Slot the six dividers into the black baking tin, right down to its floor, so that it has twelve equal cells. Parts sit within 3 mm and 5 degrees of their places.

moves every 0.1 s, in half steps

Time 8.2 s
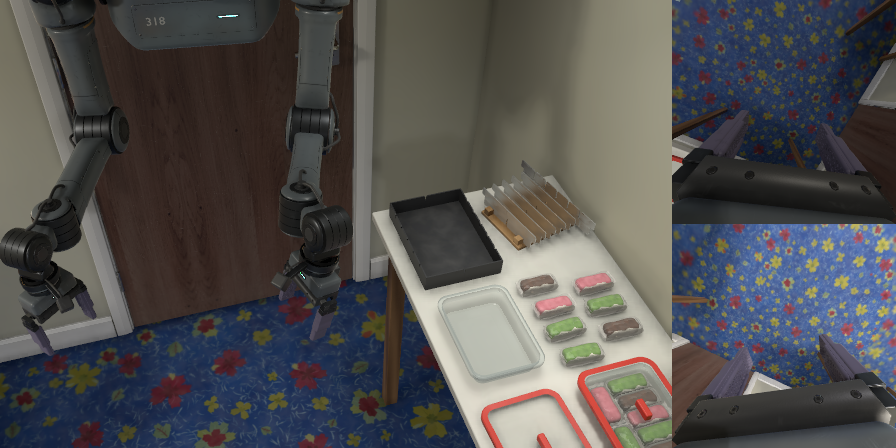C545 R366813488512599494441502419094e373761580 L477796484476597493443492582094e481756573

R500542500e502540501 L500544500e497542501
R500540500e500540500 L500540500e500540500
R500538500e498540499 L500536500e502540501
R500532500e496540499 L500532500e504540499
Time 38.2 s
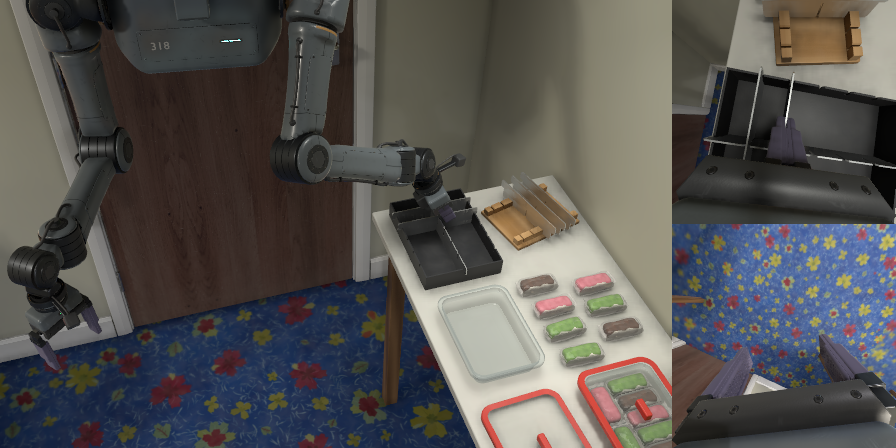C545 R366823488512599494441502419094e373774580 L562847603542590513528500404001e477753547

hold
hold
hold
L498500499497500501515
hold
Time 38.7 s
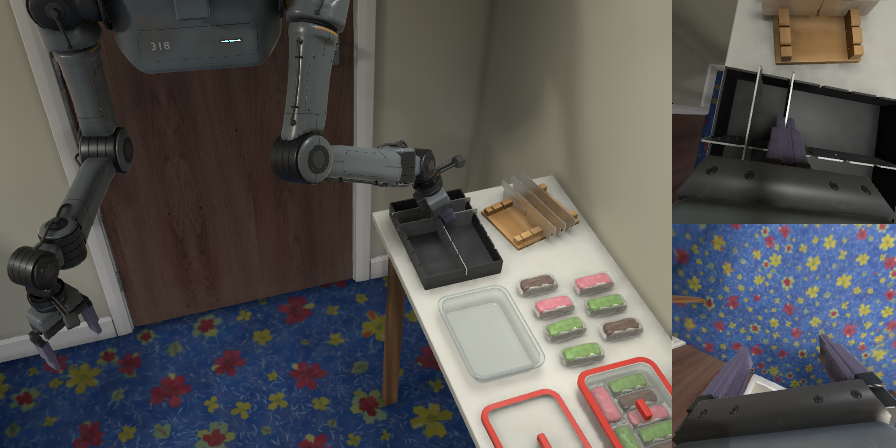C545 R366823488512599494441502419094e373774580 L562848603542590512528500404001e478753548

L500500500500500500500
hold
hold
hold
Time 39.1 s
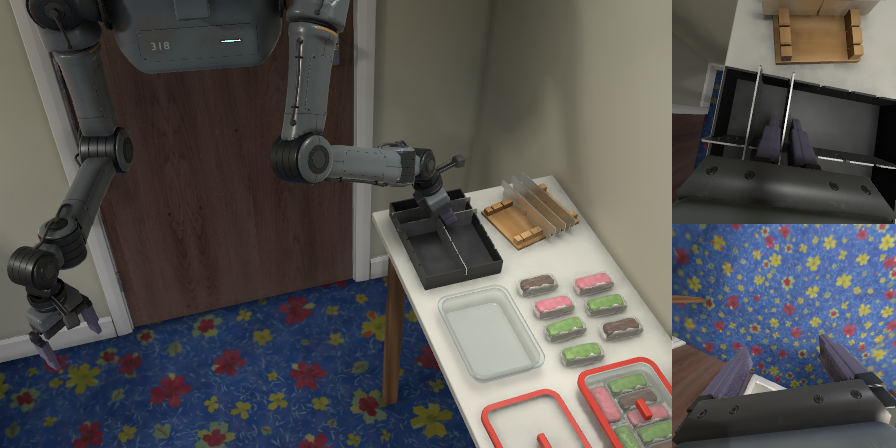C545 R366823488512599494441502419094e373774580 L562848603542590512528500404016e478753547

hold
hold
L500486500
L500468500
L500458500
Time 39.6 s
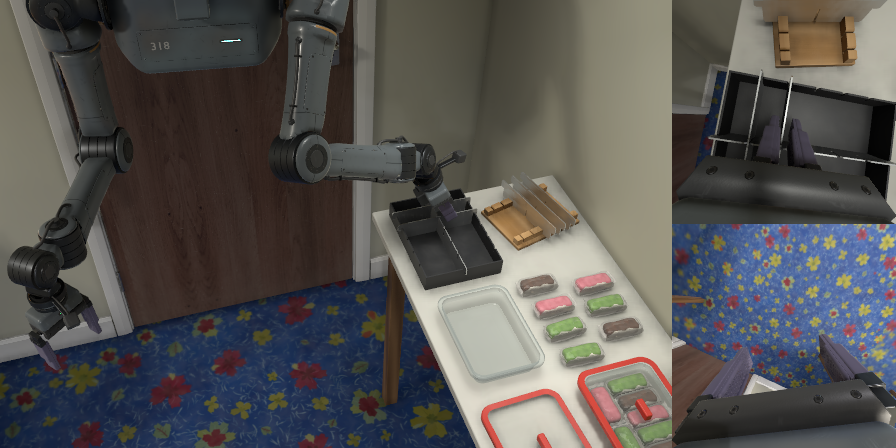C545 R366823488512599494441502419094e373774580 L562844603542590512528500404016e477752546

L502456501
L508466502500504500500
L515478500500512500500
L530486503500522500500
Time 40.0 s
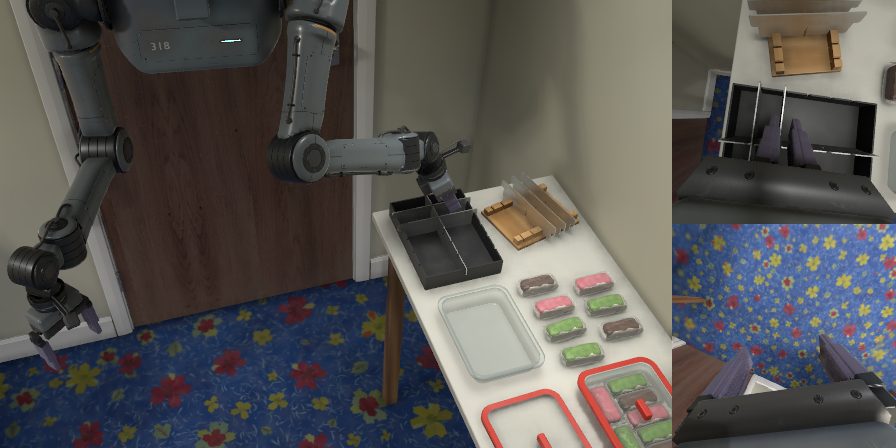C545 R366823488512599494441502419094e373774580 L563837603543590510523500403016e476751545

L542490505500532500500
L549492505500536500500
L547494504500536500500
L547494504500536500500
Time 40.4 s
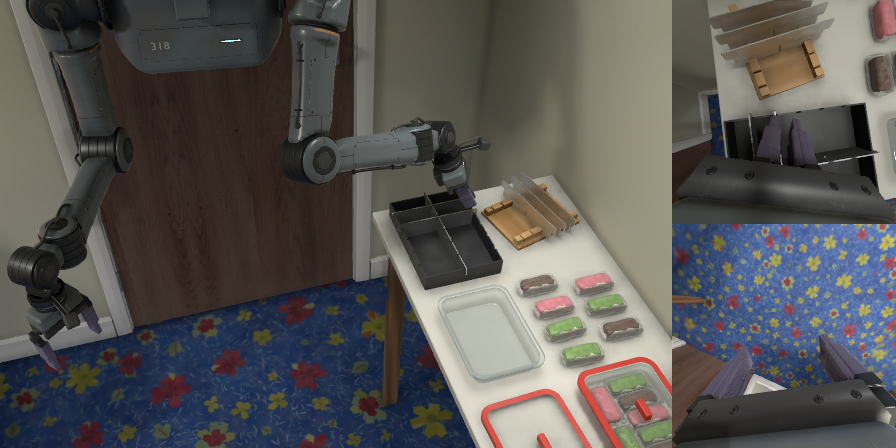C545 R366823488512599494441502419094e373774580 L573836604544590499498500400016e481757552

L547494504500536500500
L547496504500536500500
L547496504500536500500
L547498504498534499500
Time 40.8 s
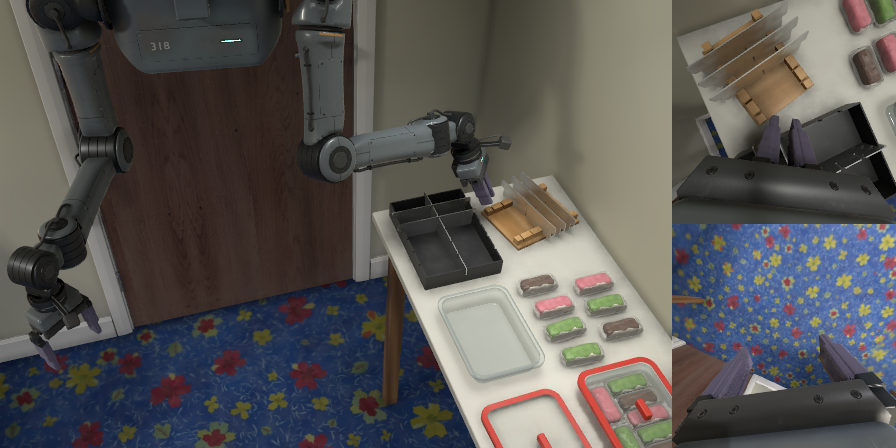C545 R366823488512599494441502419094e373774580 L585835605541590486467500405016e489763561

L547500504499534497500
L547500504501536498500
L545502504500536500500
L545504504500536500500
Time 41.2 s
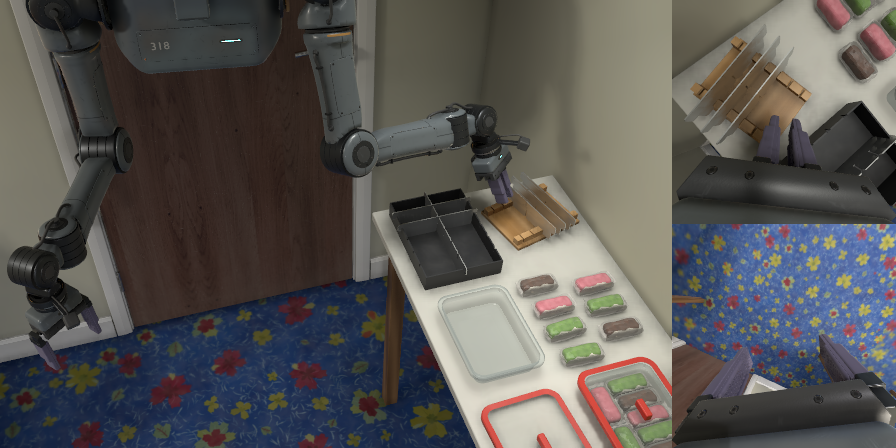C545 R366823488512599494441502419094e373774580 L595835605536590475443500418016e501766568

L547504504500536500500
L544506506500536500500
L544506506498534499500
L544508506498534499500
